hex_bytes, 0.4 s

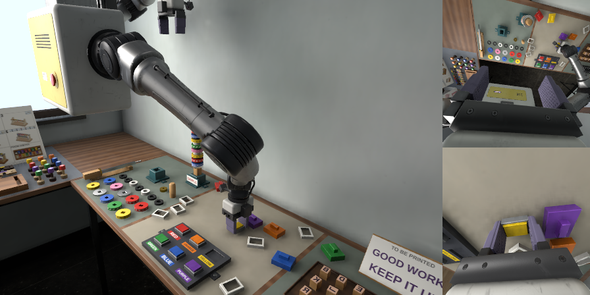R 65 563 805, 0 100 0, 76 0 65, 43. L -185 -55 1132, 0 100 0, 69 0 -73, 94. Base. Camera 583, 1 34 94, 100 -2 0

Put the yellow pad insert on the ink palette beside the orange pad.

7AB71E6F67FD800B2495A800800800800800800000800800800
